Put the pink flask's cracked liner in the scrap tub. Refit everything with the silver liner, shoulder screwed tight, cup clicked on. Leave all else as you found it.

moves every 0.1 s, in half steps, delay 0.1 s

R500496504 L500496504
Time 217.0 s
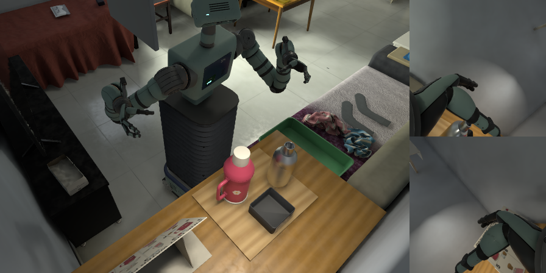C548 R453674417594503466466501406081t513490603i518589604m503590605e405736490 L590671482449497414414499551081t513510603i518411604m503411605e601741556

R498492504e492486514 L498492504e504492506
R498482504e476458536 L498482504e512476518
R498468506498500499500e468434545 L498468506498500499500e514460528
R497456507e466420544 L497456507e512448527
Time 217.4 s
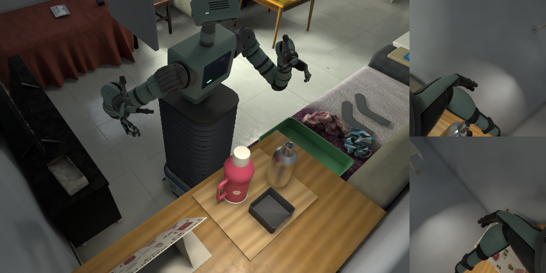C548 R453670417594503466466501406081t513490603i518589604m503590605e400727497 L589667482449497414414499551081t513510603i518411604m503411605e603736560

R498448506e465410535 L499446506e512438523
R498450504e472418525 L498450504e508440521
R499456502e481434520 L499458502e501450518
R502460501e483440514 L502460501e497454516
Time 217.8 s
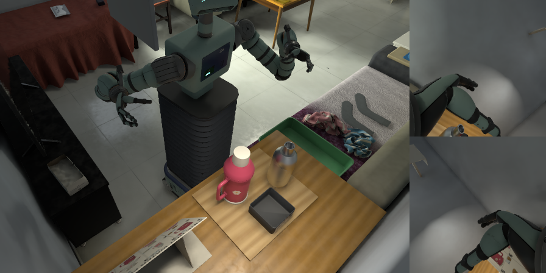C548 R452660418594502466466500406081t513490603i518589604m503590605e393709503 L589656482449497414414500551081t513510603i518411604m503411605e605723564

R502460501e486440513 L502460501e497454516
R501456503e484434513 L502458501e500450515
R501456503e485436511 L501458503e501452513
R501460503e487440510 L501460503e499456513
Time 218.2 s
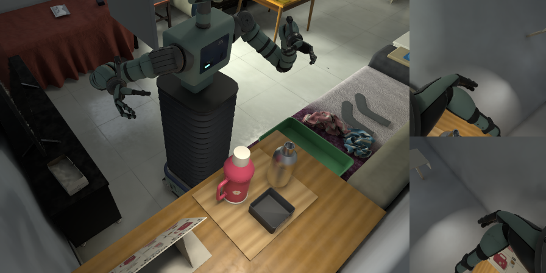C548 R453651418594502466466500406081t513490603i518589604m503590605e390695505 L589647482449497414414500551081t513510603i518411604m503411605e605712567

R502460501e488440508 L502460501e497456512
R502458501e488436508 L504460502e499454513
R500460500e489438511 L504462502e499456513
R502464501e490440509 L502466501e499458513
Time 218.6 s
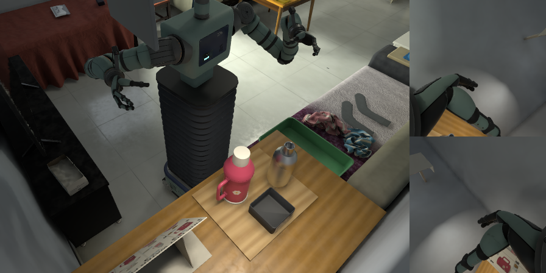C548 R453642417594502466466500406081t513490603i518589604m503590605e387681507 L589639482449497414414500551081t513510603i518411604m503411605e605702570

R502470501e493446512 L502472501e496462516
R502482501e495458513 L502484501502500501500e496476516
R502494501502500501500e497476507 Le499490508
R502498501e497492503
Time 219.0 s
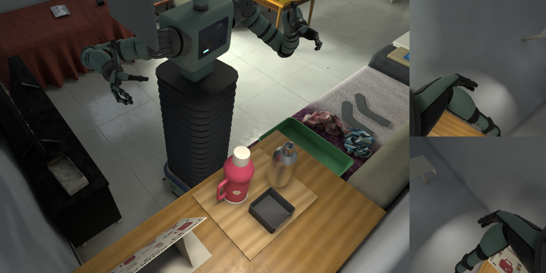C548 R453639417594503466466501406081t513490603i518589604m503590605e386672510 L589635482449497414414499551081t513510603i518411604m503411605e604697573

hold
hold
L502496501
B500497499
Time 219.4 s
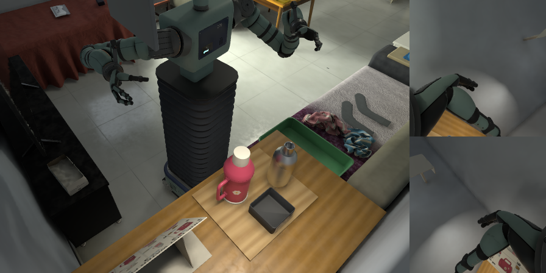C548 R453639417594503466466501406081t513490603i518589604m503590605e386672510 L589635482449497414414499551081t513510603i518411604m503411605e604697573

B501490497
B502479495
B502468492
B502459490
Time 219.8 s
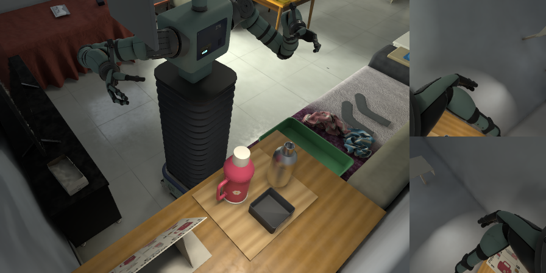C548 R447638413594503465465500406081t513490603i518589604m503590605e380672504 L585635475448497415415499552081t513510603i518411604m503411605e599697564

B503451488
B504444486
B504439485
B504437484
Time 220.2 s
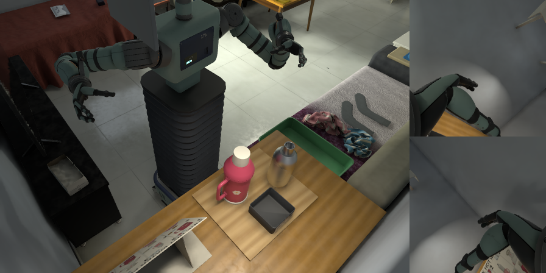C548 R425639394592503461461501408081t513490603i518589604m503590605e363672491 L565635451444497417417499556081t513510603i518411604m503411605e585697541

B504436484
B504437484
B504440485
B503445486
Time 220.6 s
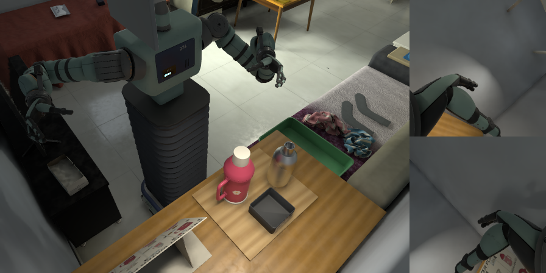C548 R399639376590503457456501410081t513490603i518589604m503590605e343672476 L542635426440498420420499560081t513510603i518411604m503411605e567697515

B503452488
B503461490
B502471492
B501481495
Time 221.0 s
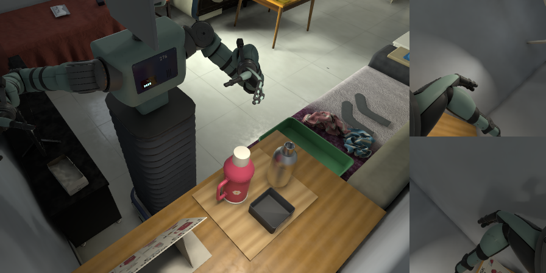C548 R382639365589503454454501411081t513490603i518589604m503590605e329671467 L526635410438498422422499562081t513510603i518411604m503411605e555697499

hold
hold
hold
hold
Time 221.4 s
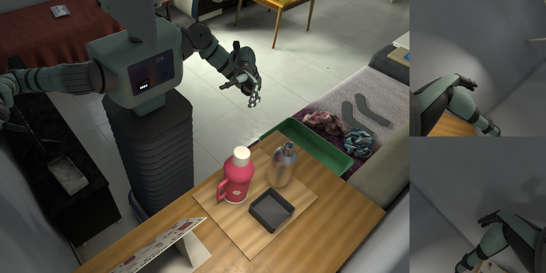C548 R382638365588503453453501412081t513490603i518589604m503590605e328672466 L526635410438497422422499562081t513510603i518411604m503411605e553697498

hold
hold
hold
hold
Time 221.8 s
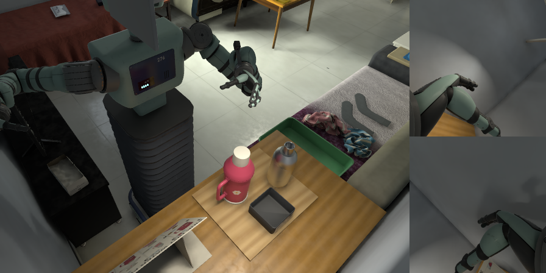C548 R381639365588503453453501412081t513490603i518589604m503590605e328672466 L525635409438498422422499562081t513510603i518411604m503411605e553697497

hold
hold
E501500
E516505
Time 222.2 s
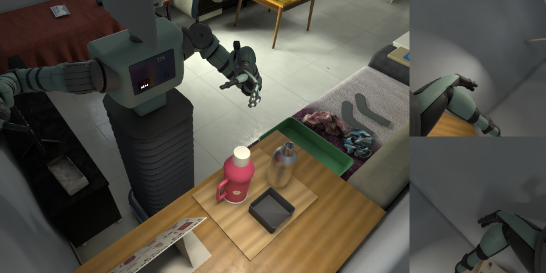C548 R381638365588503453453501412081t513490603i518589604m503590605e328672466 L526635410438497422422499562081t513510603i518411604m503411605e553697497

E545513
E578522
E604529
E615532
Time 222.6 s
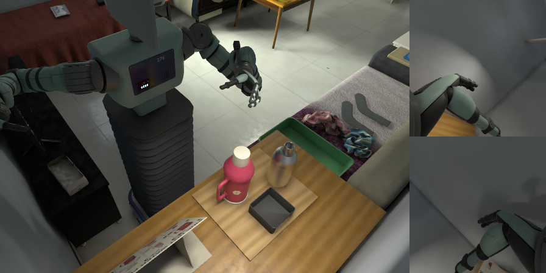C548 R381639365588503453453501412081t513490603i518589604m503590605e328672466 L525635409438498422422499562081t513510603i518411604m503411605e553697497

E608530
E584523
hold
hold
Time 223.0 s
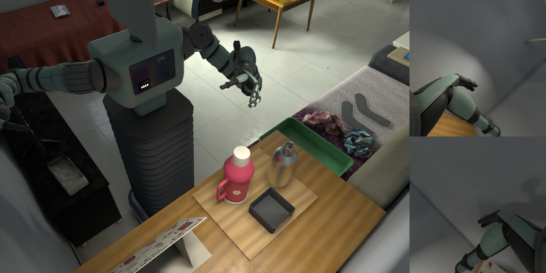C548 R381638365588503453453501412081t513490603i518589604m503590605e328672466 L526635410438497422422499562081t513510603i518411604m503411605e553697497

hold
hold
hold
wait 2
L504510502505500497500t500497501i500503501m500504500
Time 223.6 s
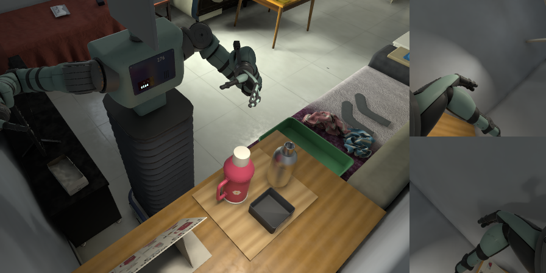C548 R381638365588503453453501412081t513490603i518589604m503590605e328672466 L525635409438497422422499562081t513510603i518411604m503411605e553697497

L508524504512500492500t500492502i500505501m500503500
L513542508518498487500t500498501i500501501m500502500
L518558509524498481500t500492502i500505501m500504500
L518566509528498478500t500502500i500499500m500501500
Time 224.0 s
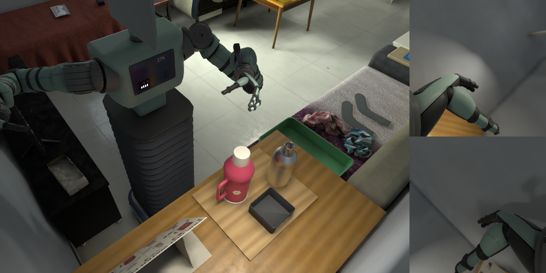C548 R381639365588503453453501412081t513490603i518589604m503590605e328672466 L527643410439510422421498562079t513506605i518414605m503413605e556695504

L518570509530498477500
L518570509530498477500
L520570508531498478500
L519570506531498478500
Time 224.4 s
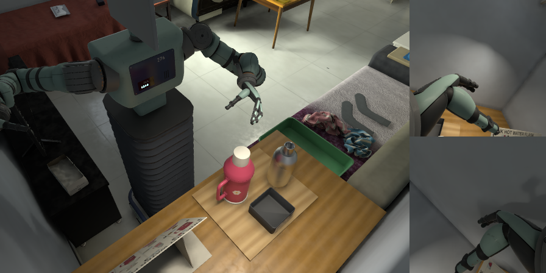C548 R381638365588503453453501412081t513490603i518589604m503590605e328672466 L531660412444538426420499560080t513507604i518414605m503415605e560692511

L519570506530498477500
L517570507530498477500e506490508
L517570507530498477500e504494502
L515572507530498477500
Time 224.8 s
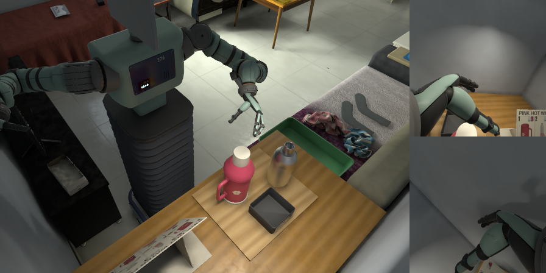C548 R381638365588503453453501412081t513490603i518589604m503590605e328672466 L536678414454563437419499558080t513507604i518414605m503415605e561690514

L512572504531498478500
L507568500530498480500
L502562499527498479500
L499546498520498484500
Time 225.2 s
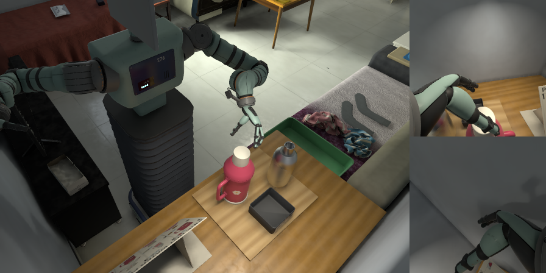C548 R381638365588503453453501412081t513490603i518589604m503590605e328672466 L538695415467582453418499557080t513507604i518414605m503415605e561689511

L499528498513498491500
L500514500
L501502502502500499500
hold
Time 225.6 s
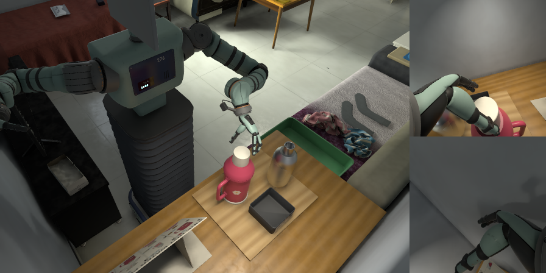C548 R381639365588503453453501412081t513490603i518589604m503590605e328672466 L538701415473587460417500556080t513507604i518414605m503415605e561690509

hold
L501498502
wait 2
L501496502
hold
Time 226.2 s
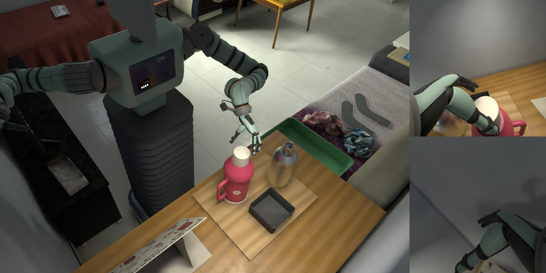C548 R381638365588503453453501412081t513490603i518589604m503590605e328672466 L538701415473587460417500556080t513507604i518414605m503415605e561690509

hold
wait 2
R503504498501498497500
R507512493499494496500
R511522485500492493500
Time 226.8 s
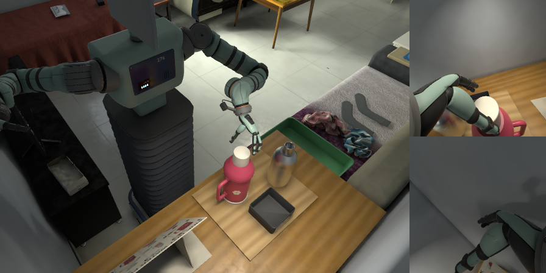C548 R382639364589502455455502411081t513490603i518589604m503590605e328674465 L538701415473587460417500556080t513507604i518414605m503415605e561690509

R517532479500490490500
R525542473500486486500e507534471
R534552469500484483500e509540467
R546562468500484483500e514548461
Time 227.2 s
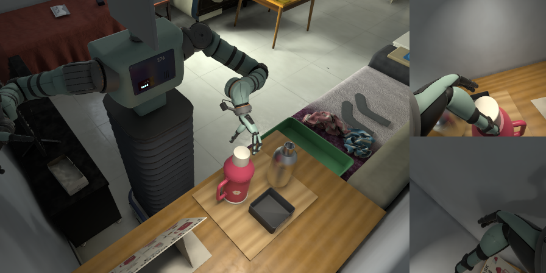C548 R386648359593492463464505407081t513490603i518589604m503590605e330682458 L538700415473587460417500556080t513507604i518414605m503415605e561690509

R559570466499482481500e520552455
R577578466501482480500e524554447
R592584468502482482500e529554441
R609588475503482486500e534552437
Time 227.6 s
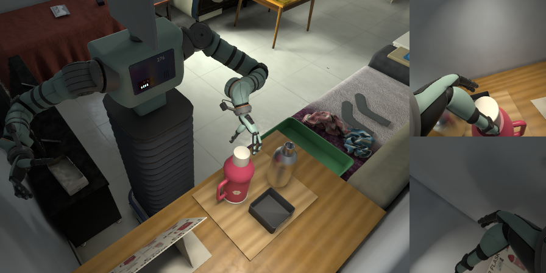C548 R401664352594477476478509403081t513490603i518589604m503590605e336695446 L538701415473587460417500556080t513507604i518414605m503415605e561690509

R623592485503484491500e538546435
R637596498505484494500e541540433
R647596515504482499500e544534430
R652596533505480507500e547528431
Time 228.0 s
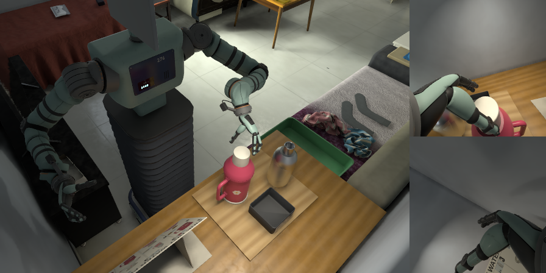C548 R431685350595470488492512401081t513490603i518589604m503590605e347706431 L538701415473587460417500556080t513507604i518414605m503415605e561690509

R650598547502482513500
R643598562499482520500
R630594575498480526500
R611592584496480529500
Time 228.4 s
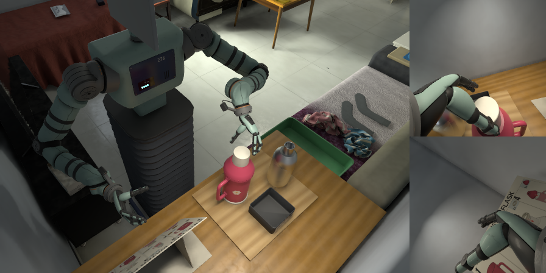C548 R465707362598479502504513401081t513490603i518589604m503590605e359712418 L538701415473587460417500556080t513507604i518414605m503415605e561690509

R594590586493480532500e542498442
R574584585488480532500e539494444
R555578579486480532500e535490449
R539572570484482530500e531490454
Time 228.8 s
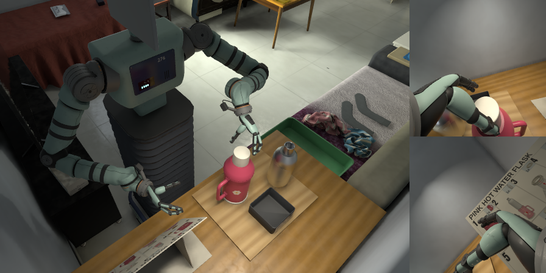C548 R485727381599501516516508402081t513490603i518589604m503590605e369713408 L538701415473587460417500556080t513507604i518414605m503415605e561690509

R525560558487484526500e529490461
R515550546489486522500e522490468
R507538534490490517500e517490476
R502524523492494513500
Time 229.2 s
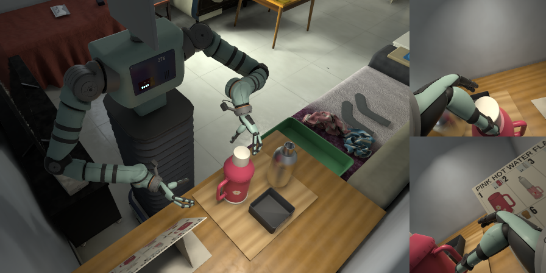C548 R490741393594521525526501403081t513490603i518589604m503590605e374711402 L538701415473587460417500556080t513507604i518414605m503415605e561690509

R499510513
R499500506499498503500
hold
hold
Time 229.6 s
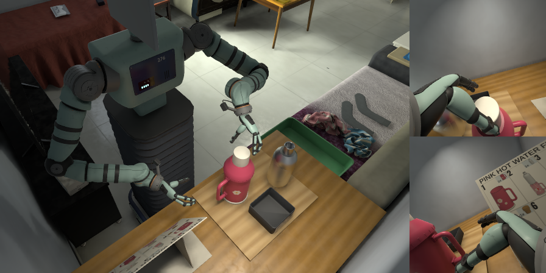C548 R490744395593526527528500404081t513490603i518589604m503590605e375711401 L538701415473587460417500556080t513507604i518414605m503415605e561690509

hold
hold
R498496501
R498494501
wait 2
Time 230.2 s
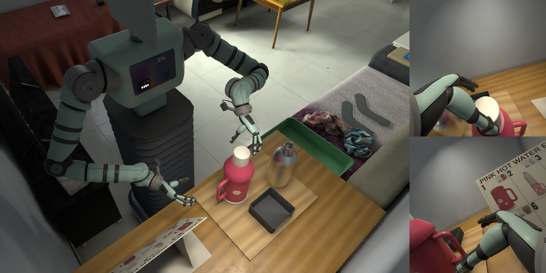C548 R490744395593526527528500404081t513490603i518589604m503590605e374711400 L538701415473587460417500556080t513507604i518414605m503415605e561690509

R506510505t500501501i500499501m500498500 L497508499
R518526509t500507501i500493501m500493500 L496522501
R534544511t500511501i500488501m500488500 L498536501
R551556511t500514501i500490500m500488500 L498546501
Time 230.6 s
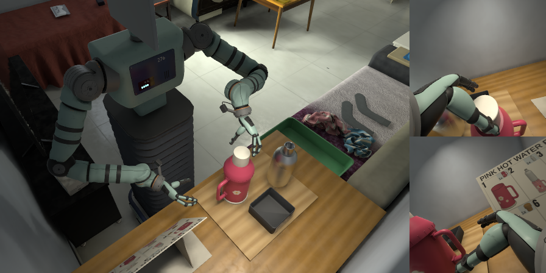C548 R493748396593526527528500404077t513494604i518583606m503585605e379715404 L538704415473587460417500556080t513507604i518414605m503415605e559692510

R571550504t500512500i500494499m500488500 L498540501
R584538498t500512500i500493499m500488500 L498524501
R584530502t500512500i500490500m500488500 L498510501
R577522510t500511500i500489500m500488500 L498502501
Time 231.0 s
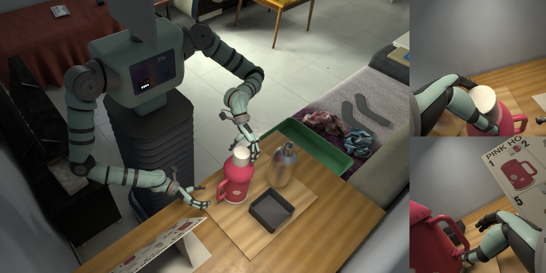C548 R510759397593525527528500404049t513509605i518572606m503569605e398721408 L538712415473587460417500556080t513507604i518414605m503415605e557696512

R557514512t500504500i500490500m500495500
R534508511t500503500i500495500m500496500
R515502507
Rt501513497i500492498m500494498 L497496502
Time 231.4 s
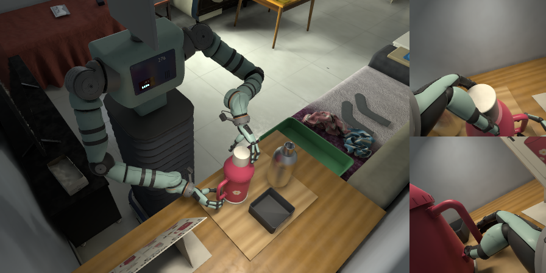C548 R522762399593526527528500404032t513517605i518561606m504561605e408722410 L538713415473587460417500556080t513507604i518414605m503415605e557696512

Rt500502500i500497500m500499500
Ri501500500
Ri500503501
hold
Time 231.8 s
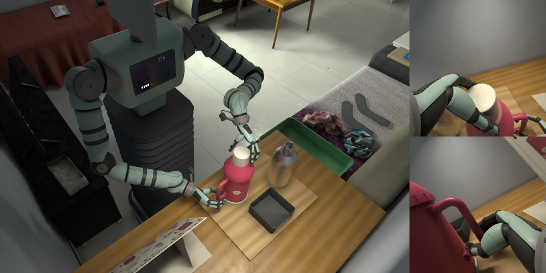C548 R521762399593526527528500404026t513520604i518558605m503559605e408722410 L538713415473587460417500556080t513507604i518414605m503415605e557696512

hold
L496496501
hold
hold
hold
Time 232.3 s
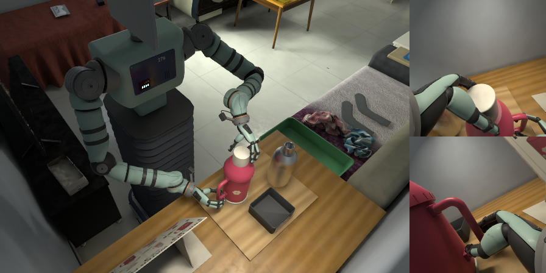C548 R521762399593526527528500404028t513519605i518560606m503559605e408722410 L538712415473587460417500556080t513507604i518414605m503415605e557696512

Rt500506500i500493500m500495500 Lt500494500i500504500m500505500
L498496501
Rt500506500i500493500m500495500 Lt500495500i500504500m500505500
Rt500505500i500493500m500495500 Lt500495500i500504500m500505500
Rt500505500i500493500m500495500 Lt500495500i500504500m500505500
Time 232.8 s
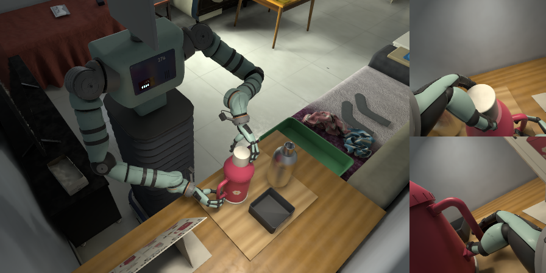C548 R522762399593526527528500404014t513526605i518551606m504553605e408722410 L538712415473587460417500556068t513500604i518420606m504421605e557696512

Rt500505500i500493500m500495500 Lt500495500i500504500m500505500
Rt500505500i500493499m500495500 Lt500495500i500504500m500505500
Rt500506500m500495500 Lt500495500i500504500m500499500
Rt500506500m500494500 Lt499500500i500504500m500499500
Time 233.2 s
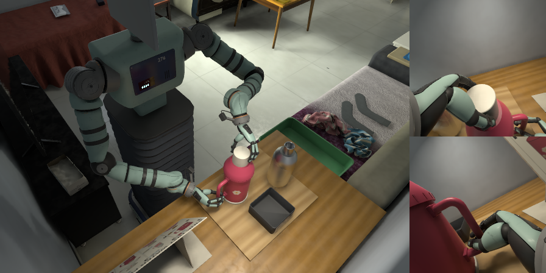C548 R522762399593526527528500404001t513532605i518544606m504547606e408722410 L538712415473587460417500556060t513496604i518424605m504424605e557696512

R498496501t500503499m500499499 Lt500493500m500503500
Rt501513494i499490496m500497497 Lt501479498i500512500m500508499
Rt503524488i498483492m500494496 Lt502466495i499520499m500512499
Rt504529483i498478488m501492495 Lt503465493i499522498m500512498
Lt503464492i499524497m500514498
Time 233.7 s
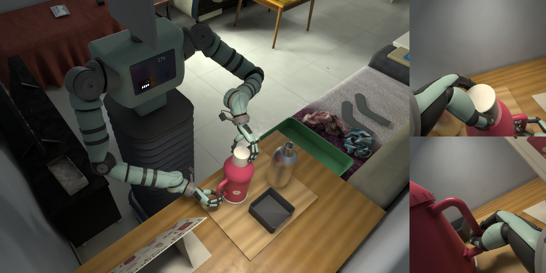C548 R522762399593526527528500404000t513537603i518542605m503541603e409722410 L538712415473587460417500556057t513494605i518425605m503425605e557696512

Rt504525485m500495497
Rt504524487i498478488 L497492499
Ri498478487 L498488501
L498484501
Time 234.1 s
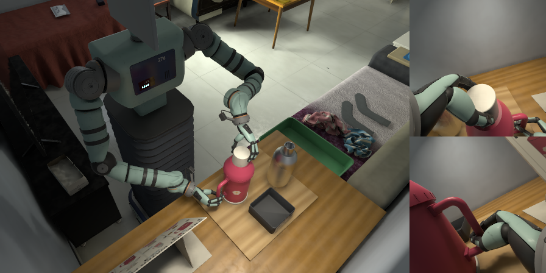C548 R522762399593526527528500404000t512538602i518542605m503540602e408722410 L538712415473587460417500556056t513494605i518425605m503425605e557696512

Rt505524486 L497484502
Rt506525486i498479488 L498484501
L498480501
L498474501
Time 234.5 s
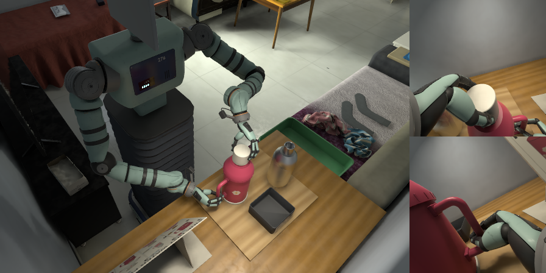C548 R522762399593526527528500404000t512538602i518541605m503540602e408722410 L538709415473587460417500556056t513494605i518425605m503425605e558694511

L497468499
L497466499
L496470501
L496474501
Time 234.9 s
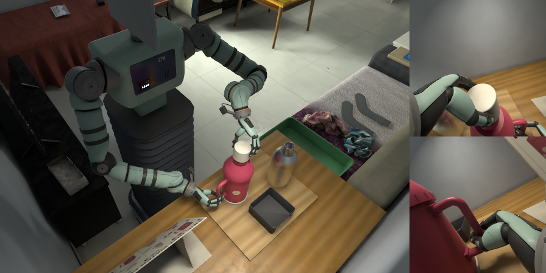C548 R522762399593526527528500404000t512538602i518541605m503540602e408722410 L538703415473587460417500556056t513494605i518425605m503426605e560691509

L498480501
Ri498478487 L498486501t501464491
hold
hold
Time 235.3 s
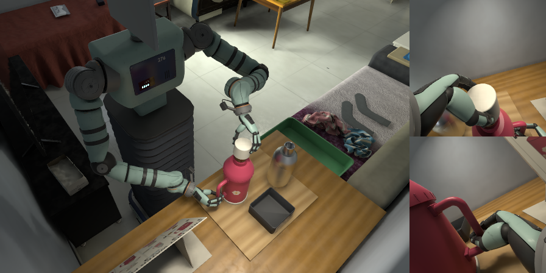C548 R522762399593526527528500404000t512538602i518541605m503540602e408722410 L538699415473587460417500556056t513494605i518425605m503426605e561689508

hold
hold
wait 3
Rt503513494i499488494m501498499 L497478502
Rt500501500i500499500m500499500 L501464509500498500500
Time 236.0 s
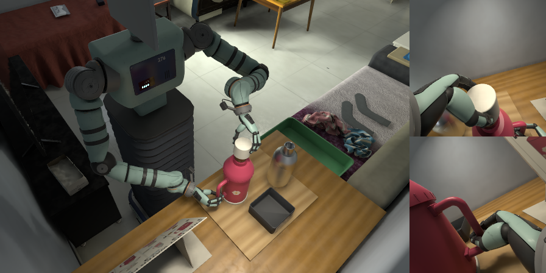C548 R522762399593526527528500404000t512538602i517542605m503540602e408722410 L538699415473587460417500556056t512494605i518425605m503426605e561689508

Rt500499500i500501500m500501500 L516468533500494500500
Rt500499500i501501500m500502500 L530480557502492499500
R502492503m500502500 L538506576502492499500
R505484504i500500499 L542530582500492500500
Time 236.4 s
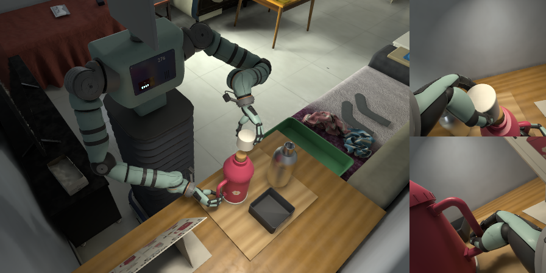C548 R522762399593526527528500404000t512535603i518544605m503541602e408722410 L543694423475588459415500552056t512494605i518425605m503426605e564685520

R504472502 L541552576500492500500
R501464502t500499500i500502500m500502501 L534566567502492499500e468526595
R497462499t500497501i500503500m500504502 L525580551502492499500
R496464498t500496501m500505502 L518590536502492499500
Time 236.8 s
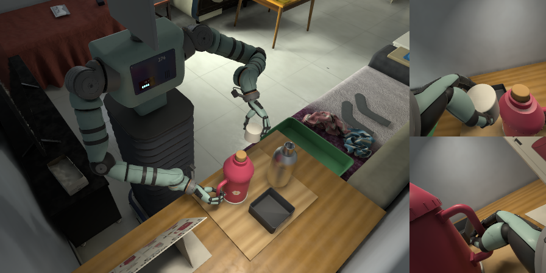C548 R523756400593526527528500404000t512535603i518546605m503543602e407721408 L552707440477588457412500547056t512494605i518425605m503426605e557690541

R499466498m500504502 L510596525502492499500
R499472498t501497501 L504600517500492500500
R498482501 L501600509500492500500
L499600506502492499500
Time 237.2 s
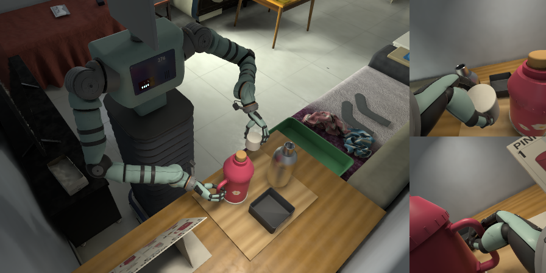C548 R523750399593526527528500404004t512531604i518548605m503547605e406720405 L555730444480588457409500542056t512494604i518425605m503426605e547700548

Rm500501500 L497600502501492497500t504465492m502512499e458542500
L496600501499492498500e462540495
L496600501500492500500e460540491
L497596499500492500500e461540486
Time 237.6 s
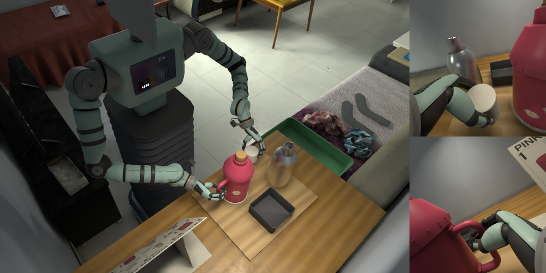C548 R523750399593526527528500404005t513530605i518548605m503548605e406720405 L555753445483588456407500537056t513494605i518425605m504426605e538709547

L497580499499492498500e467532484
L497564499e473524485
L497538499500498500500e482516488
L497518499e493508493
